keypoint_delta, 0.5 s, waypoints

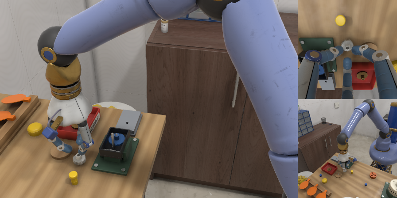R -171 543 558, -1 100 -1, -73 0 68, 20, tips 0 -18 147, 16 9 147, -15 9 147. Camera 600, -1 60 80, 100 1 0

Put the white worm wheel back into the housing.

R500526500503500498496499504t500498500i500499500m500500500
